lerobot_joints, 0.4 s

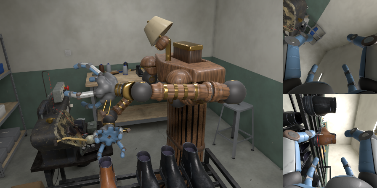R joints 4 50 -68 104 45 -26 54, 565 434 1177, 17 98 0, 73 -13 67, 134, tips 0 -77 179, 77 0 179, 0 76 179, -77 1 178. L joints 102 111 -76 107 14 32 14, 662 440 1526, 75 -66 -1, 66 75 -4, 150, tips 0 85 179, 85 0 179, 0 -85 179, -85 0 179. Torso joints 326. Base. Camera 703 1384 1823, -30 -89 -36, -94 33 -4
{"right_j1.pos": 3.6, "right_j2.pos": 49.8, "right_j3.pos": -68.1, "right_j4.pos": 103.7, "right_j5.pos": 44.8, "right_j6.pos": -25.7, "right_j7.pos": 53.9, "right_grip.pos": 68, "right_thumb_x.pos": 0.0, "right_thumb_y.pos": -76.7, "right_thumb_z.pos": 178.7, "right_index_x.pos": 76.5, "right_index_y.pos": 0.0, "right_index_z.pos": 178.8, "right_middle_x.pos": -0.2, "right_middle_y.pos": 76.5, "right_middle_z.pos": 178.6, "right_ring_x.pos": -77.2, "right_ring_y.pos": 0.5, "right_ring_z.pos": 178.4, "left_j1.pos": 101.6, "left_j2.pos": 110.9, "left_j3.pos": -76.3, "left_j4.pos": 107.5, "left_j5.pos": 13.7, "left_j6.pos": 32.3, "left_j7.pos": 14.1, "left_grip.pos": 77, "left_thumb_x.pos": 0.0, "left_thumb_y.pos": 85.1, "left_thumb_z.pos": 178.7, "left_index_x.pos": 84.6, "left_index_y.pos": -0.4, "left_index_z.pos": 179.1, "left_middle_x.pos": 0.1, "left_middle_y.pos": -84.7, "left_middle_z.pos": 178.6, "left_ring_x.pos": -84.9, "left_ring_y.pos": 0.3, "left_ring_z.pos": 178.9, "t1.pos": 325.6, "forward.pos": 0.0, "left.pos": 0.0, "turn_left.pos": 0.0}

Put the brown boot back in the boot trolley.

{"done": true}
